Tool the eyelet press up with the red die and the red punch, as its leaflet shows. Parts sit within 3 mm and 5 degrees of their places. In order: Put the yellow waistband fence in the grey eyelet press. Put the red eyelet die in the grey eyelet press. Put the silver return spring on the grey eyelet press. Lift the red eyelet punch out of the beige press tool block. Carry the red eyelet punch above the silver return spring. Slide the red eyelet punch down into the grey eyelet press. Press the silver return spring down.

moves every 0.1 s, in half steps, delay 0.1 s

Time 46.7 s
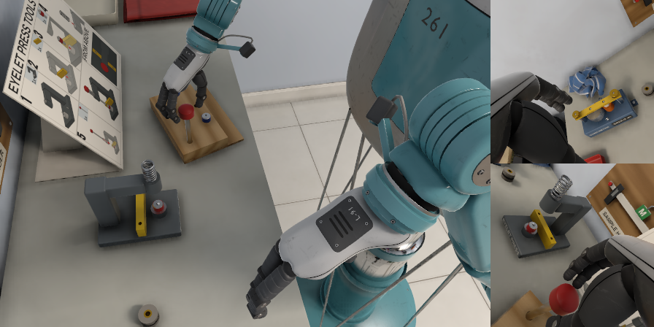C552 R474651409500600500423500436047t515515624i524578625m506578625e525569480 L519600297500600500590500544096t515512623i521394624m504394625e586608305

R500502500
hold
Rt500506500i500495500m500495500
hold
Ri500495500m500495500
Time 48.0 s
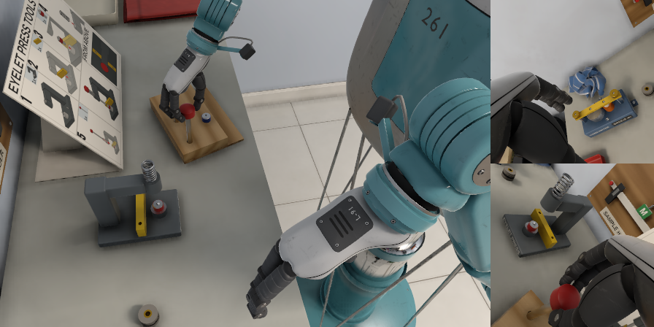C552 R474651409500600500423500436029t515522624i524565626m506567625e525569480 L519600297500600500590500544096t515512623i521394624m504394625e586608305

Rt501517496i499495498m500493497
R500494500t501512497i499495499m500495498
R500482500i499494499m500494498
R500466500
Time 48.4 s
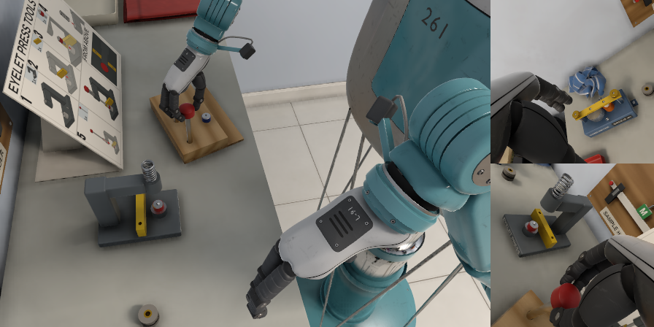C552 R474649409500600500423500436027t516525624i524566625m507567625e525568481 L519600297500600500590500544096t515512623i521394624m504394625e586608305

R499454498t501512497m499493498
R500446500502500499500t501513497i499493498
R500444500t501515497m499492498
R500448500t501516496i499492498m500491497
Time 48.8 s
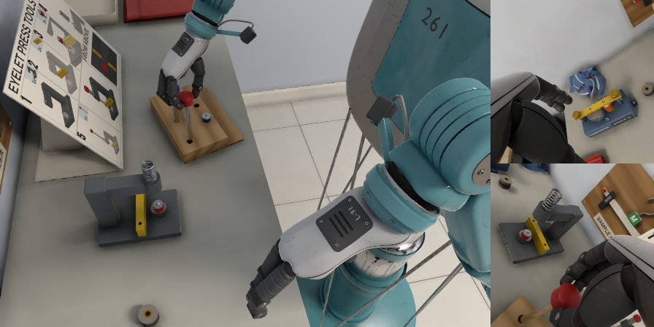C552 R474639409500600501423501436026t516525624i524566625m506567625e523559483 L519600297500600500590500544096t515512623i521394624m504394625e586608305

R500460500
R500474500
hold
hold
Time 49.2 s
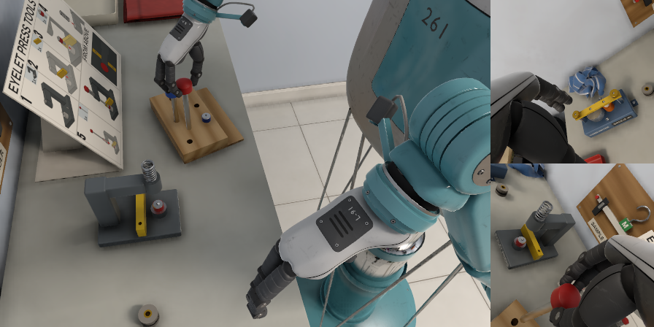C552 R474633409500600501423501436026t516525624i524565625m506567625e522554484 L519600297500600500590500544096t515512623i521394624m504394625e586608305

hold
R498490489500498500500
R495478475
R490462459498496501500
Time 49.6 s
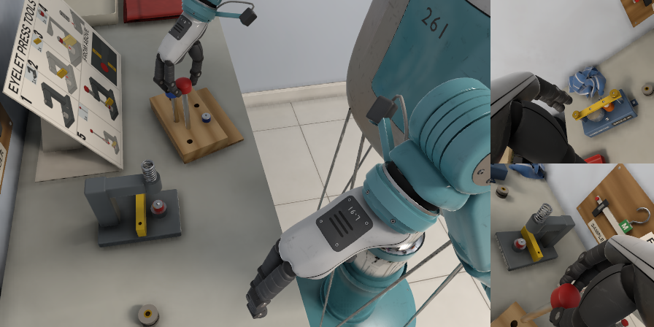C552 R473631407500600500424501435026t516525624i524565625m506567625e521555483 L519600297500600500590500544096t515512623i521394624m504394625e586608305

R484448445498494501500
R479432429500492500500
R478422418500490500500
R478418411501488502500
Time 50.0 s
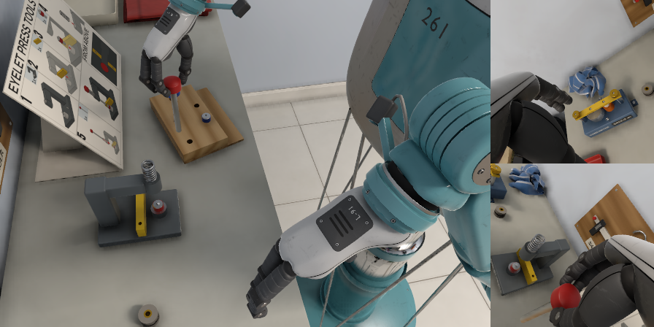C552 R469617393500600500427500431026t516525624i524565625m506567625e516565476 L519600297500600500590500544096t515512623i521394624m504394625e586608305

R478416411499490503500
R478416411498490501500
R476418415500490500500
R479428424500490500500
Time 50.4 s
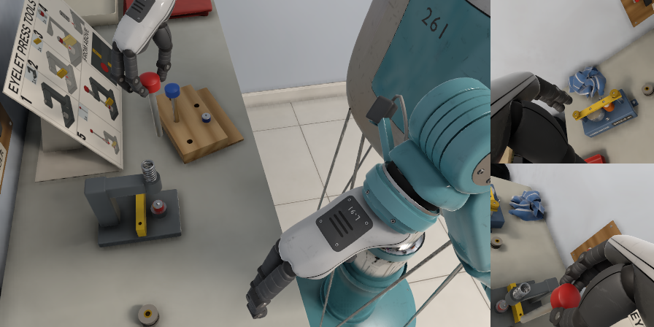C552 R464600374500600500433500426026t516525624i524565625m506567625e503573458 L519600297500600500590500545096t515512623i521394624m504394625e586608305

R483440436498492501500
R489466458
R494488478498498501500
R498500492
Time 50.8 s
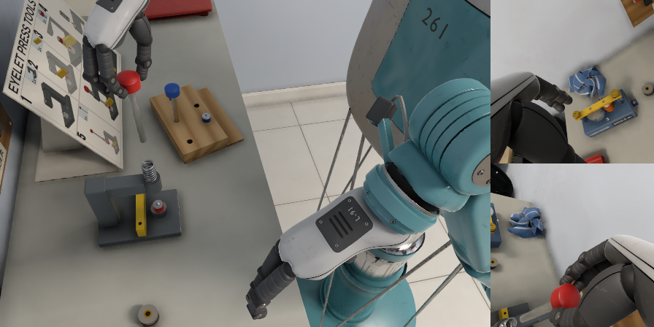C552 R462592364500600500436499423026t516525624i524565625m506567625e497572447 L519600297500600500590500544096t515512623i521394624m504394625e586608305

hold
hold
hold
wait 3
R501498502
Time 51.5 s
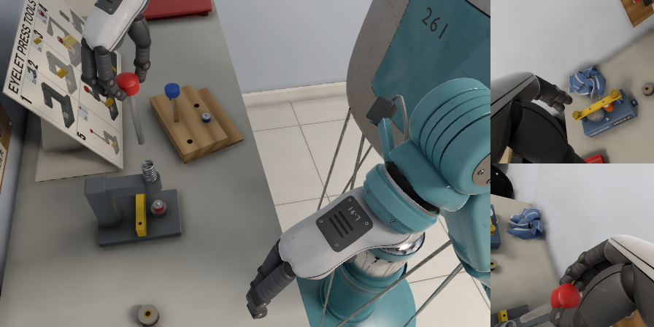C552 R461592364499600499436499423026t516525624i524565625m506567625e497573447 L519600297500600500590500544096t515512623i521394624m504394625e586608305

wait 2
R500500500
hold
R500506500
R500518500
R498532501502500499500
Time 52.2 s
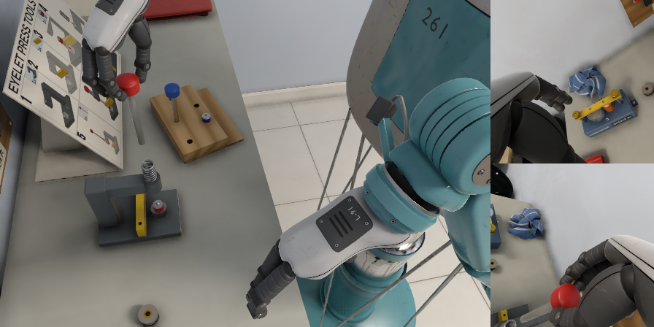C552 R461594364499600499436499423026t516525624i524565625m506567625e498573447 L519600297500600500590500544096t515512623i521394624m504394625e586608305

R498546501
R499554503
R499552503
R500546500
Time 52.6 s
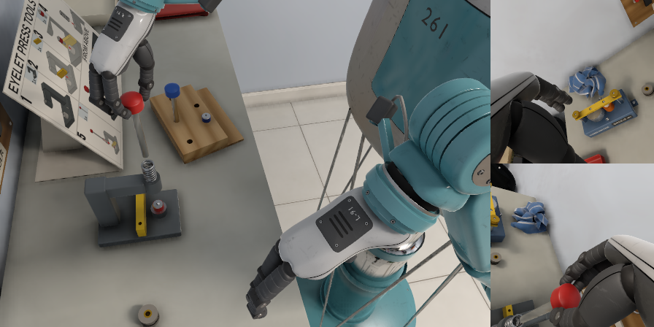C552 R461604364500600500436500423026t516525624i524565625m506567625e500577449 L519600297500600500590500544096t515512623i521394624m504394625e586608305

R502542499
R500538500
R500534500
R500528500
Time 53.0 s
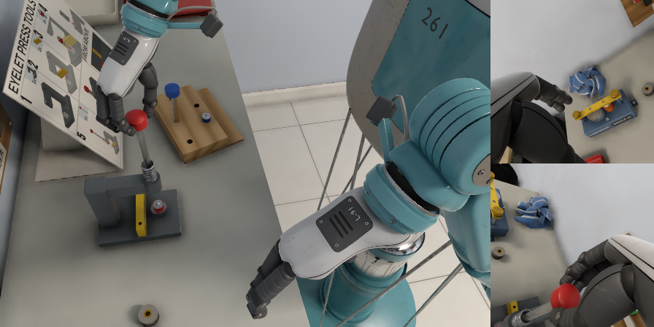C552 R461613364500600500436500423026t516525624i524565625m506567625e503580449 L519600297500600500590500544096t515512623i521394624m504394625e586608305

R501518502
R500510500
R500508500
R500510500
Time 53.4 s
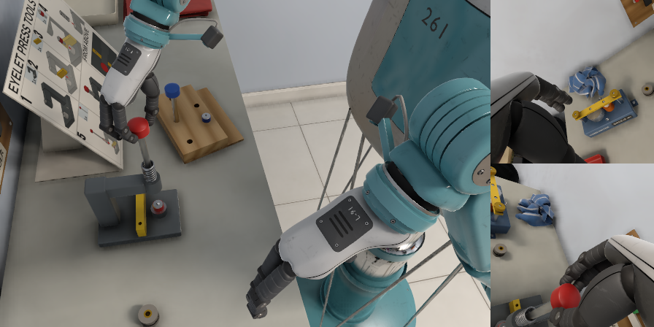C552 R461616364500600500436500423026t516525624i524565625m506567625e504581449 L519600297500600500590500544096t515512623i521394624m504394625e586608305

R501510502
R501512502
hold
hold
R501496502
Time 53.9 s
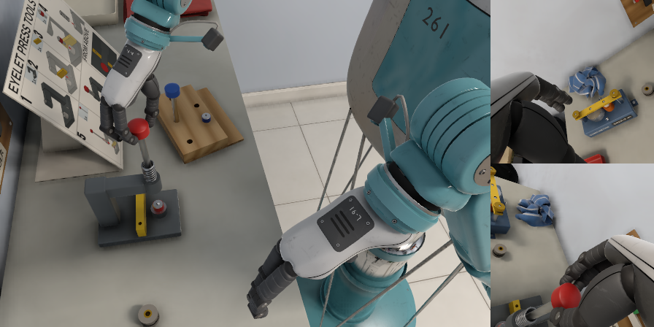C552 R461616364499600499436499423026t516525624i524565625m506566625e504581449 L519600297500600500590500544096t515512623i521394624m504394625e586608305

R501482502
R500464500
R500452500t500516496
R500446500
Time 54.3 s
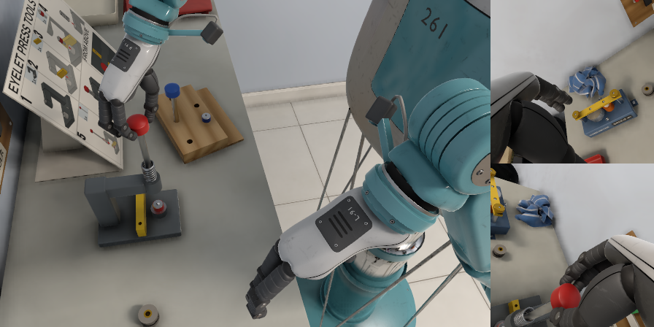C552 R461611364500600500436500423026t516525624i524565625m506566625e502579449 L519600297500600500590500544096t515512623i521394624m504394625e586608305

R500446500
R499448498
R499450498
R500450500
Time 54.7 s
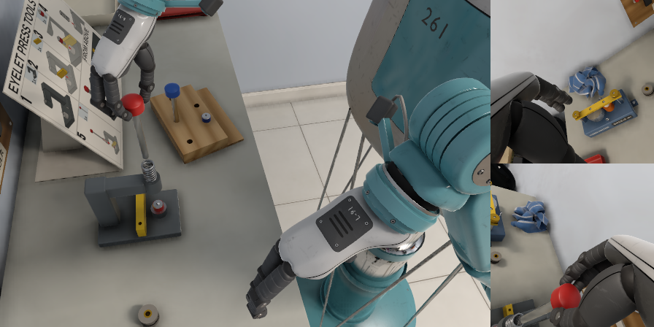C552 R461600364500600500436500423026t515525624i524565625m506567625e499575448 L519600297500600500590500544096t515512623i521394624m504394625e586608305

R500452500
R500468500
R502486499
R500496500
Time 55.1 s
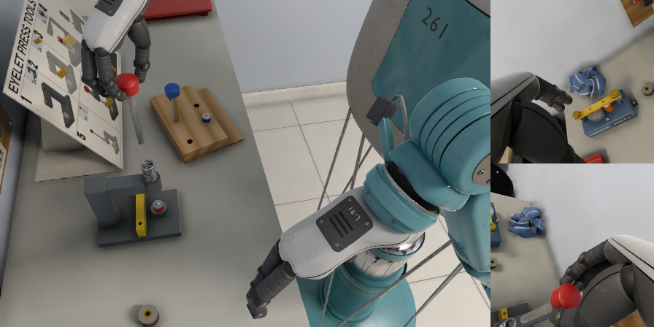C552 R461592364500600500436500423026t515525624i524565625m506567625e497573447 L519600297500600500590500544096t515512623i521394624m504394625e586608305

hold
hold
R500512500
R499526498
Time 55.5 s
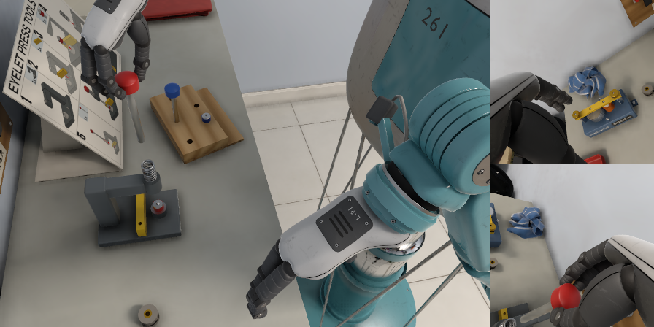C552 R461593364500600500436500423026t515525624i524565625m506567625e497573447 L519600297500600500590500544096t515512623i521394624m504394625e586608305

R499542498
R499552498
R500552500
R500548500
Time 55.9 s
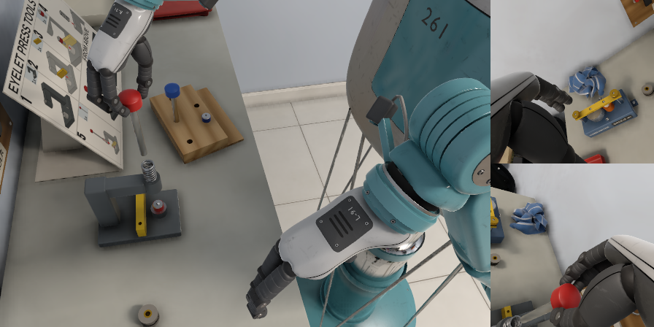C552 R461603364500600500436500423026t515525624i524565625m506567625e500577448 L519600297500600500590500544096t515512623i521394624m504394625e586608305

R500542500
R500538500e508508507
R500536500e508506507
R500532500
